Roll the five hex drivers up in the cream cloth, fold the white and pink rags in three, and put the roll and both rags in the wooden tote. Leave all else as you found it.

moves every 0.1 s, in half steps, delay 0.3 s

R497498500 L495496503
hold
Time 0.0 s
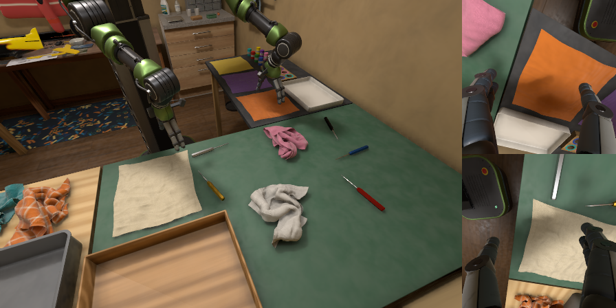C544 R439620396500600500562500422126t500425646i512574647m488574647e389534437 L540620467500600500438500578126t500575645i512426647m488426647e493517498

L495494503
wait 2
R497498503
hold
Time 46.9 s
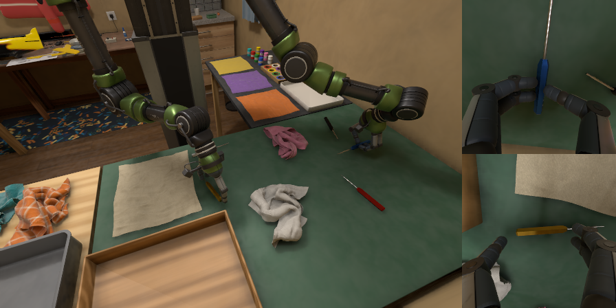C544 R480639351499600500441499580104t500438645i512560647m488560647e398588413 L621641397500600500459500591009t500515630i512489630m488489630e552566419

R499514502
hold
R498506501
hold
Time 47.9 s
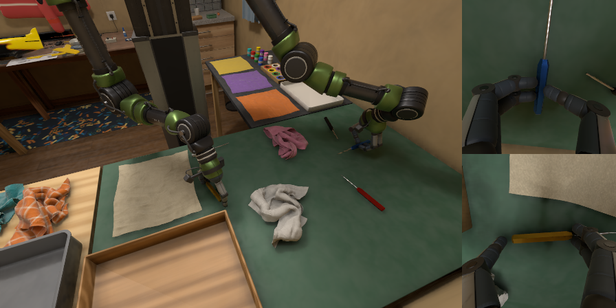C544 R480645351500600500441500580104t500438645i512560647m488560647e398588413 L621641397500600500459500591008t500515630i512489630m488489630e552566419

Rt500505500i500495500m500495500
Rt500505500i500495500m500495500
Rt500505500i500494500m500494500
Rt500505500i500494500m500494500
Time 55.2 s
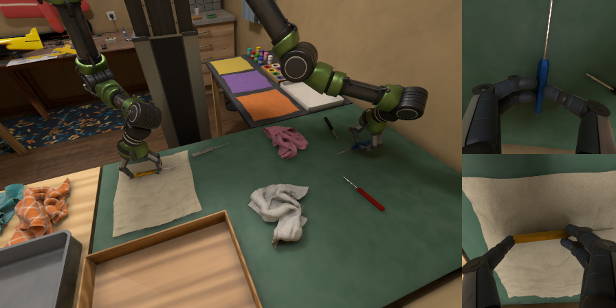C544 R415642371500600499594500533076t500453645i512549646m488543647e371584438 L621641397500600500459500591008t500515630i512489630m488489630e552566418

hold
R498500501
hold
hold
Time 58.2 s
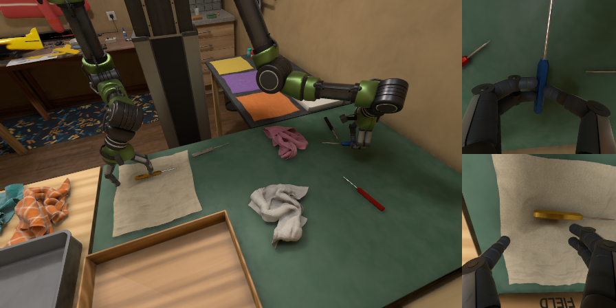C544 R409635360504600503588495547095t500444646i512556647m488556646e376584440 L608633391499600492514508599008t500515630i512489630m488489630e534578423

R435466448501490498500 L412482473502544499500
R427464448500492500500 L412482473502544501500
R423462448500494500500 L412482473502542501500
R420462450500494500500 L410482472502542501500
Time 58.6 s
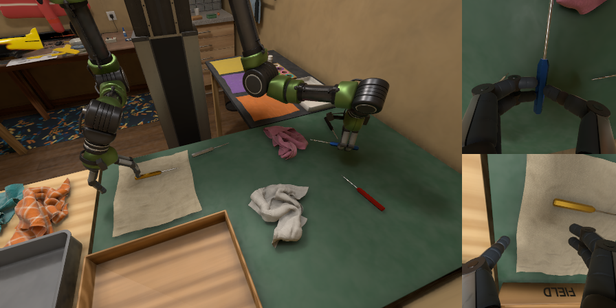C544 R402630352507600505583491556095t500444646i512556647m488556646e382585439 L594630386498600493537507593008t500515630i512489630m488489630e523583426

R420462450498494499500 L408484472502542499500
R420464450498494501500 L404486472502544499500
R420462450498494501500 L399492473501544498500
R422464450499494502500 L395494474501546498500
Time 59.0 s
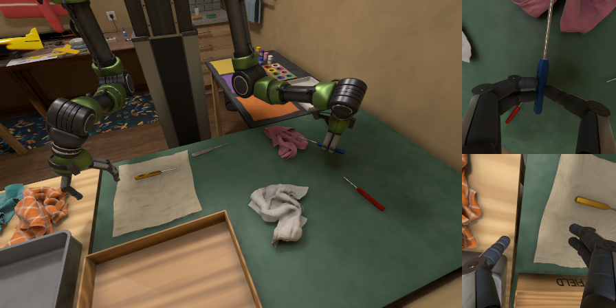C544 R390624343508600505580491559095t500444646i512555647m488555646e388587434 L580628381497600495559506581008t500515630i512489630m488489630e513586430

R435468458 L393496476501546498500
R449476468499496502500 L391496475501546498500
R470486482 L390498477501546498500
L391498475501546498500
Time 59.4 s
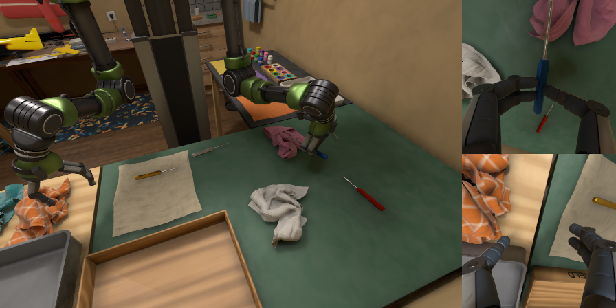C544 R377618334507600505578491561095t500444646i512555647m488555646e391588426 L564626376498600497577504563008t500515630i512489630m488489630e505587436

L390498477501546498500
R499498502500500500500 L391498475502544499500
L391498475502544501500
L391498475500546500500
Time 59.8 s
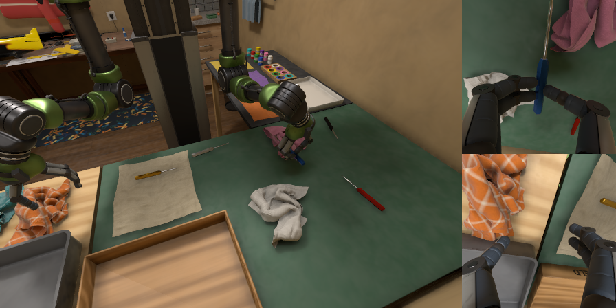C544 R372616331507600505578492563095t500444646i512555647m488555646e391588420 L546626372499600499591501541008t500515630i512489630m488489630e499588443

L389498481500546500500
L387500489500546500500
L387504497500546500500
L385506503500546500500
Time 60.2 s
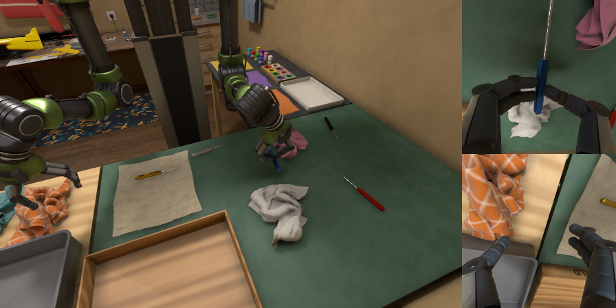C544 R372616331507600505578492563095t500444646i512555647m488555646e391588420 L528626368500600500599500517008t500515630i512489630m488489630e497588448

L384508507499544502500
L384508509499544502500
L384510509499544502500
L384510509499546502500
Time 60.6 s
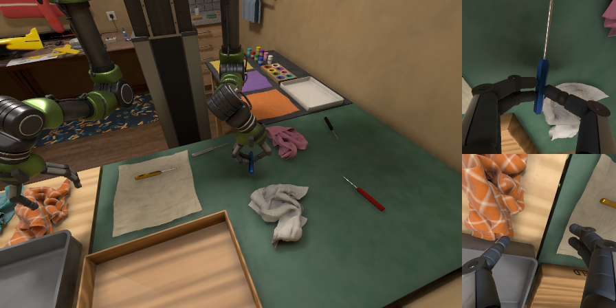C544 R372616331507600505578492563095t500444646i512555647m488555646e391588420 L509627367501600500600499490008t500515630i512489630m488489630e498588452

L384510509499546502500
L384508509499546502500
L382508508501546502500
L383508506501544502500
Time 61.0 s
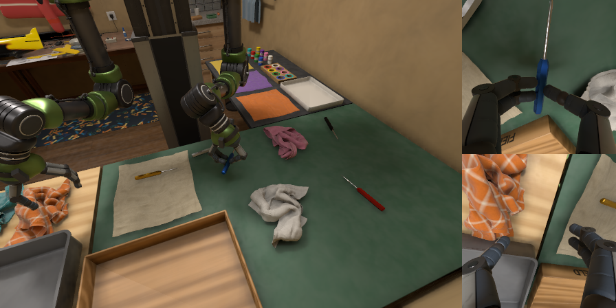C544 R372616331507600505578492563095t500444646i512555647m488555646e391588420 L490628368501600500594499465008t500515630i512489630m488489630e500588454

L383510506501544502500
L384510507499544502500
L386510507499544502500
L391510506499542502500
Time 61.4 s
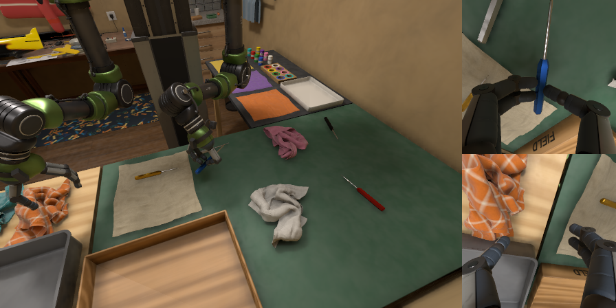C544 R372616331507600505578492563095t500444646i512555647m488555646e391588420 L471630369501600500582499442008t500515630i512489630m488489630e501588452

L394510501499538502500
L399512498499534502500
L402514497499532502500
L402514497499532502500
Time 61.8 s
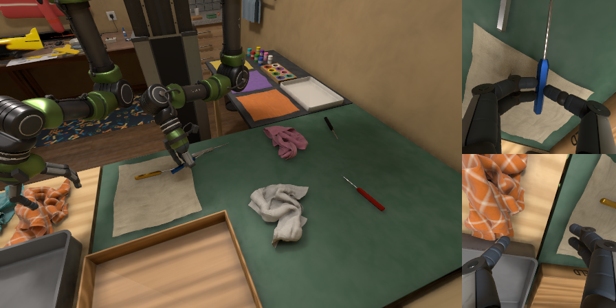C544 R372616331507600505578492563095t500444646i512555647m488555646e391588420 L452632370501600500565499424008t500515630i512489630m488489630e498588446

L403514499500532500500
L405512498499530502500
L420510497499526502500
L438508498499520502500
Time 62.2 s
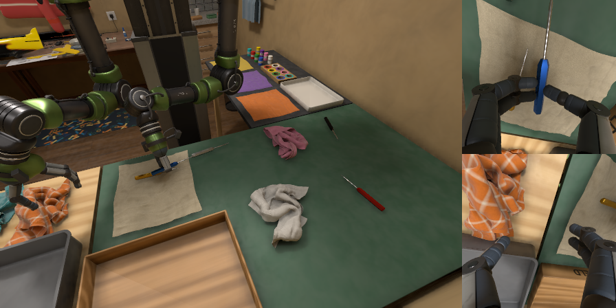C544 R372616331507600505578491563095t500444646i512555647m488555646e391588420 L436634369501600500550500413008t500515630i512489630m488489630e492588441

L463504500
hold
L495500503500502500500
hold
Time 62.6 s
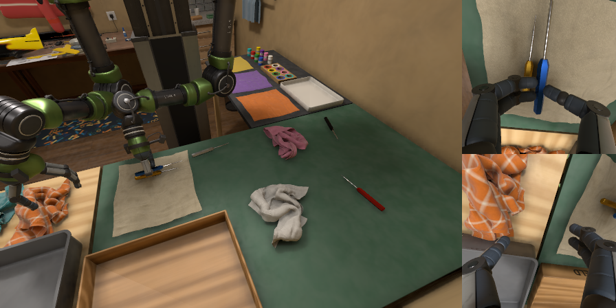C544 R372616331507600505578491563095t500444646i512555647m488555646e391588420 L423636368501600500537500407008t500515630i512489630m488489630e485587436

hold
L502498501t500496498i500504498m500503499
hold
hold
R503498503 L506498502
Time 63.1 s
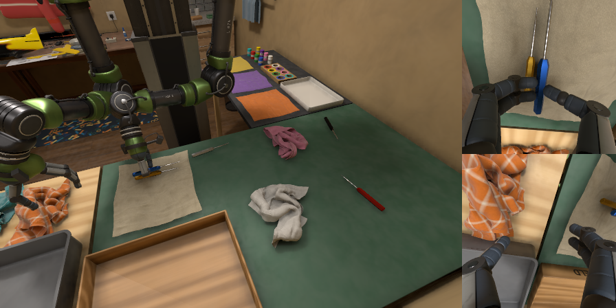C544 R372616331507600505578491563095t500444646i512555647m488555646e391588420 L421636368501600500536500407008t500515630i512489630m488489630e484587436

hold
L506500502
R503498503
hold
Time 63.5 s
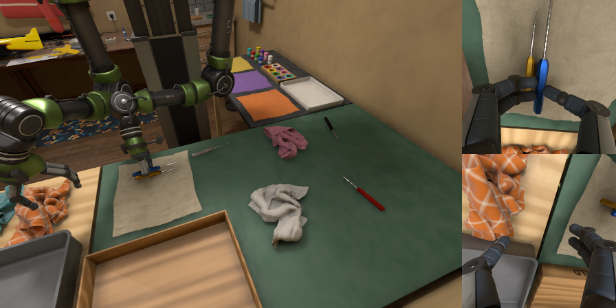C544 R372616331507600505578491563095t500444646i512555647m488555646e391588420 L421636368501600500536500407008t500514629i512489631m488489631e484587436

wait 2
L499504502500502500500
L495512503500504500500
L491522504500506500500
L488528507499508502500
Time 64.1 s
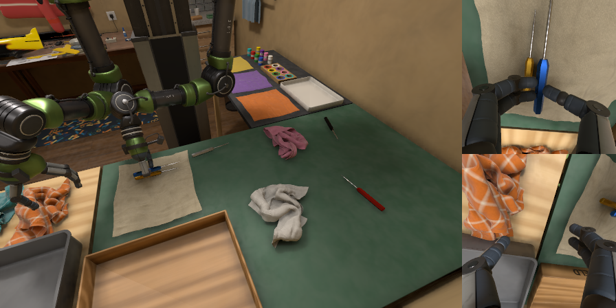C544 R372616331507600505578491563095t500444646i512555647m488555646e391588420 L422636368501600500536500407008t500514629i512489631m488489631e484587436

L488530507499508502500
L490528506499508502500
L495522503
L499518502
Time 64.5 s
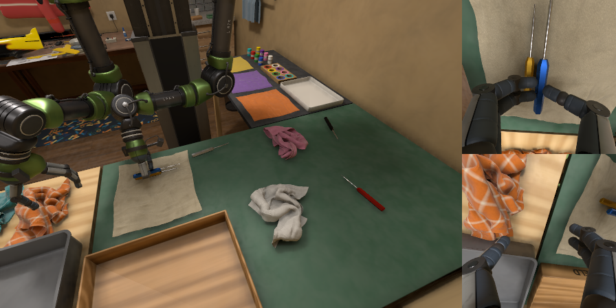C544 R372616331507600505578491563095t500444646i512555647m488555646e391588420 L421639368501600500533500406008t500514629i512489631m488489631e484587436

L499512502
L501510502
hold
hold
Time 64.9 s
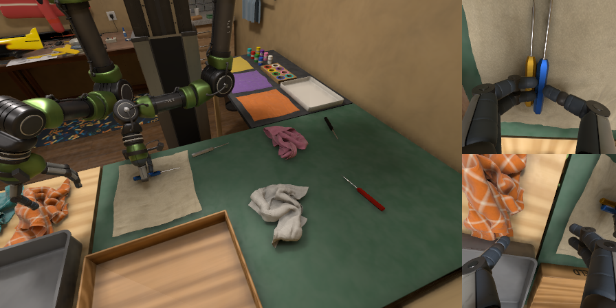C544 R372616331507600505578491563095t500444646i512555647m488555646e391588420 L419644368500600500530500405008t500514629i512489631m488489631e484587436

hold
hold
hold
hold
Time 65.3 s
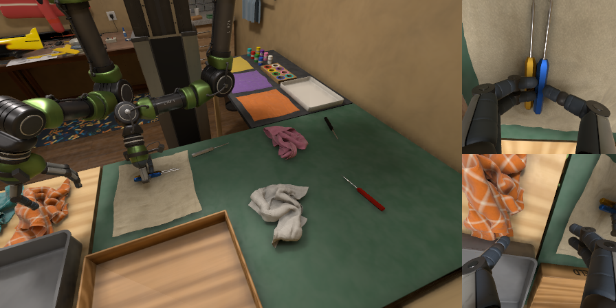C544 R372616331507600505578491563095t500444646i512555647m488555646e391588420 L419645368500600500530500405008t500514629i512489631m488489631e484587436

hold
L501498504
Lt500498500i500505497m500504498
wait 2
Lt500498499i500503498m500503498
Lt500499499i500501499m500501499
Lt500500499i500499500m500499500
Lt500502500i500497500m500497500
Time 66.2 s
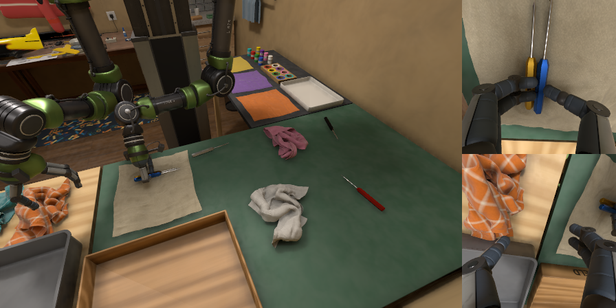C544 R372616331507600505578491563095t500444646i512555647m488555646e391588420 L419645369500600500530500405008t500515630i512489630m488489631e484587436

Lt500504500i500496500m500496500
Lt500505500i500494500m500494500
Li500494500m500494500
hold
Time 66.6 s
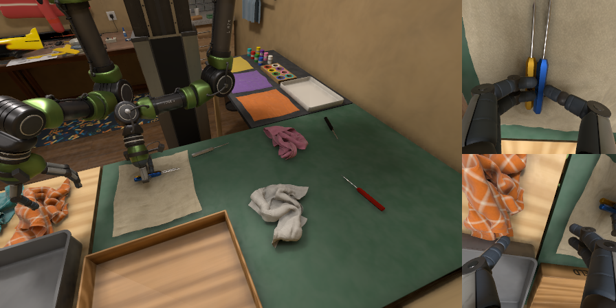C544 R372616331507600505578491563095t500444646i512555647m488555646e391588420 L419645369500600500530500405010t500515630i512488631m488488631e484587436

hold
hold
hold
hold
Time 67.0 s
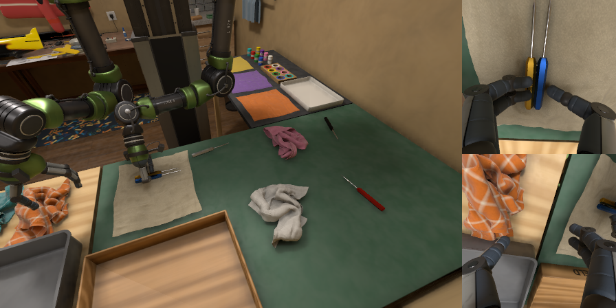C544 R372616331507600505578491563095t500444646i512555647m488555646e391588420 L419645369500600500530500405021t500520630i512482631m488482631e484587436

L502492501t500508500i500492500m500492500
L502484501500498500500t500517505i500483505m500483505
L504472501t500523515i500476516m500476516
L508464502500496500500t500524515i500473515m500473515
L524460502500490500500t500526510i500475509m500474509
L543460501500486500500i500483502m500483502
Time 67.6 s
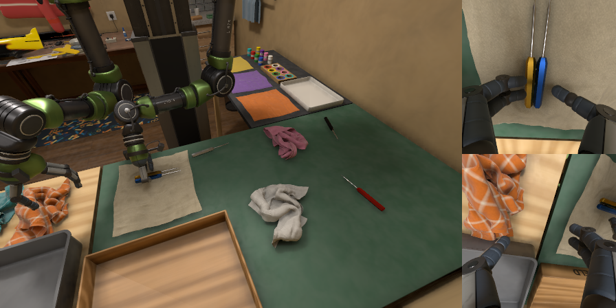C544 R372616331507600505578491563095t500444646i512555647m488555646e391588420 L419644369500600500530500405043t500531633i512471634m488471634e484587436

L570464502500478500500
L591468501500474500500
L603472501500468500500
L609474502501468498500
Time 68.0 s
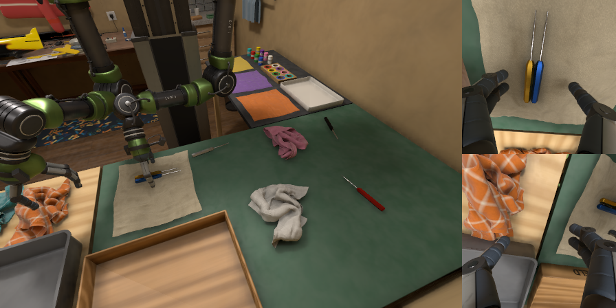C544 R372616331507600505578491563095t500444646i512555647m488555646e391588420 L424637369500600500535500406100t500559646i512442647m488442647e486587437

L609474502501466498500
L612474501501468498500
L610472500499466498500
L612474501499466498500
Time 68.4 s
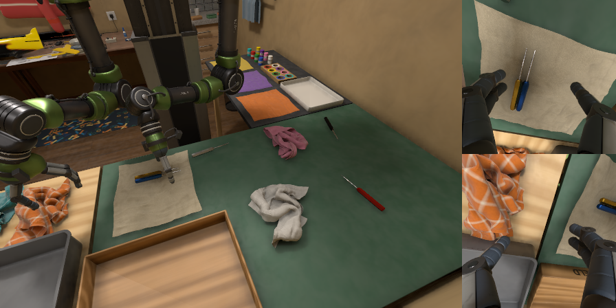C544 R372616331507600505578491563095t500444646i512555647m488555646e391588420 L440633368499600500551500414104t500561646i512440646m488440647e493588441

L612476505500464500500
L614482507500462500500
L617488510500458500500
L621492513501454498500
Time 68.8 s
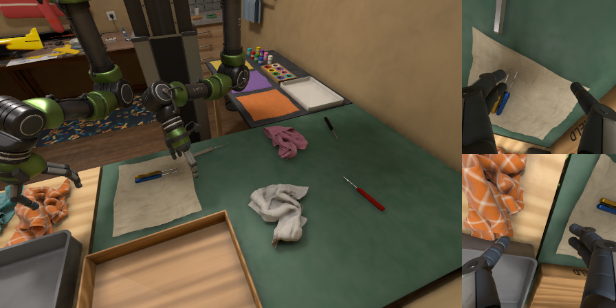C544 R372616331507600505578491563095t500444646i512555647m488555646e391588420 L458629368500600500567500425104t500561646i512440646m488440647e499588447

L622496516501452498500
L623496518499452498500
L623498518499452498500
L623496518499452498500
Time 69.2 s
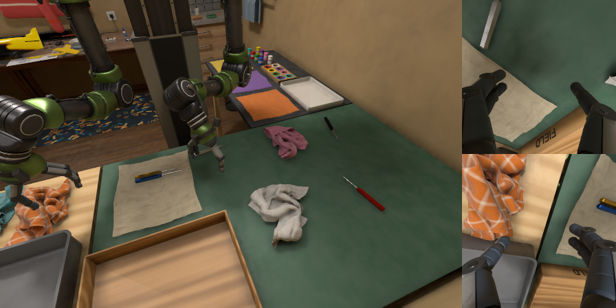C544 R372616331507600505578491563095t500444646i512555647m488555646e391588420 L478627370499600500582501443104t500561646i512440646m488440647e502588454

L623498518501452498500
L623496518501452498500
L622496516501450498500
L622496518501450498500
